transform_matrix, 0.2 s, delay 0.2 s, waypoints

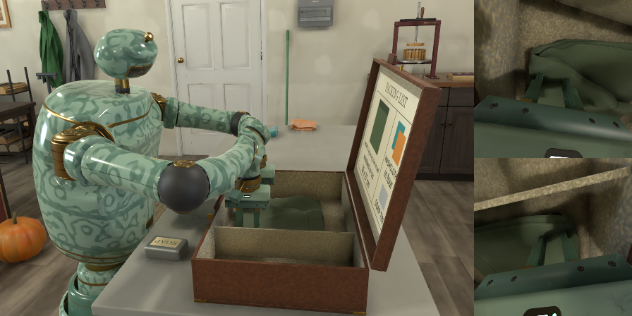R 470 -108 36, 0 0 -100, -100 0 0, 29. L 474 52 36, 0 0 -100, 100 -2 0, 38. Base. Camera 587 -1049 546, -14 94 -31, 99 14 -4
right matrix: 0.002 -1.000 -0.002 0.470 -1.000 -0.002 0.000 -0.108 0.000 0.002 -1.000 0.036; gripper: 0.029
left matrix: 0.019 1.000 -0.001 0.474 1.000 -0.019 0.005 0.052 0.005 -0.001 -1.000 0.036; gripper: 0.038
base: 0.000 0.000 0.000

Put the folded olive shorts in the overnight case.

right matrix: 0.002 -1.000 0.000 0.470 -1.000 -0.002 0.001 -0.109 -0.001 0.000 -1.000 0.036; gripper: 0.038
left matrix: 0.020 1.000 -0.005 0.474 1.000 -0.020 -0.005 0.051 -0.006 -0.005 -1.000 0.036
